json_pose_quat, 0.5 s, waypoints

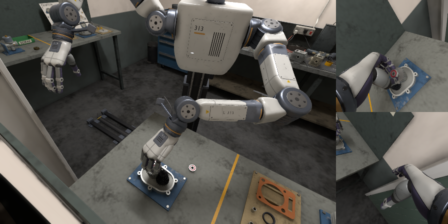R 389 -489 271, 0 0 -100, 100 0 0, 96, tips 15 -12 123, 21 106 124, 4 106 125, -13 107 122, -28 104 102. L 548 -124 108, 4 0 -100, -77 64 -3, 24, tips 15 -27 124, 22 -66 125, 4 -66 125, -12 -61 122, -27 -63 109. Base. Camera 843 -54 607, -74 -9 -66, -18 98 7
{"right": {"position": [0.389, -0.489, 0.271], "rotation": [0.000, 0.707, 0.707, 0.000], "gripper": 0.096, "thumb": [0.015, -0.012, 0.123], "index": [0.021, 0.106, 0.124], "middle": [0.004, 0.106, 0.125], "ring": [-0.013, 0.107, 0.122], "little": [-0.028, 0.104, 0.102]}, "left": {"position": [0.548, -0.124, 0.108], "rotation": [0.017, -0.426, 0.905, -0.008], "gripper": 0.024, "thumb": [0.015, -0.027, 0.124], "index": [0.022, -0.066, 0.125], "middle": [0.004, -0.066, 0.125], "ring": [-0.012, -0.061, 0.122], "little": [-0.027, -0.063, 0.109]}, "base": [0.000, 0.000, 0.000]}

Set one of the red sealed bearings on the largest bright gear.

{"left": {"position": [0.548, -0.124, 0.101], "gripper": 0.009, "thumb": [0.016, -0.036, 0.122], "index": [0.021, -0.062, 0.124], "middle": [0.004, -0.063, 0.124]}}
